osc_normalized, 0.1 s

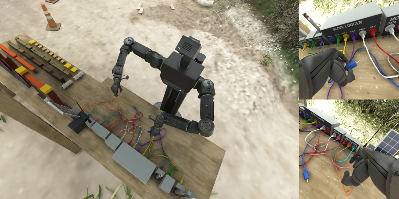R 392 -346 172, -3 26 -97, 100 9 0, 15, tips 14 20 90, 14 59 92, 6 37 62, -8 34 55, -18 33 50. L 481 41 86, -6 -34 -94, -85 -47 23, 3, tips 15 -28 90, 16 -49 91, 6 -38 52, -9 -36 47, -18 -35 42. Base. Camera 848 160 1182, -48 -23 -85, -56 82 9

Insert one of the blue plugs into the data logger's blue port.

[0.000, 0.000, 0.000, 0.000, 0.000, 0.000, 0.62, 0.000, 0.000, 0.000, 0.000, 0.000, 0.000, 0.000, 0.000, 0.000, 0.000, 0.000, 0.000, 0.000, 0.000, 0.000, 0.044, 0.058, -0.007, -0.014, 0.013, 0.107, 1.00, 0.000, 0.000, 0.000, 0.000, 0.000, 0.000, 0.000, 0.000, 0.000, 0.000, 0.000, 0.000, 0.000, 0.000, 0.000, 0.000, 0.000, 0.000]
